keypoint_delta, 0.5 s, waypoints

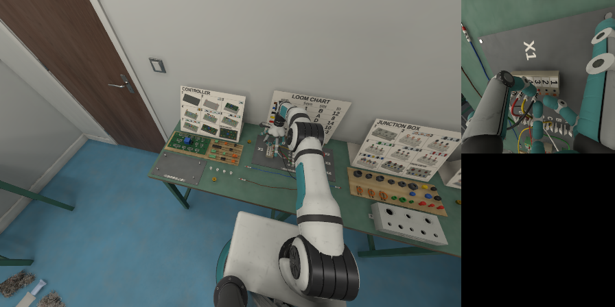R 269 862 631, -7 95 -30, 97 13 21, 18, tips 0 -17 132, 113 -36 129, 10 14 133, -10 14 132, -112 -36 130. Base. Camera 1760, 0 84 55, 100 0 0

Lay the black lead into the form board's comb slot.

R500477499495499499504500501t500501501i501500500m500500500r500500500l499500500 B500500500
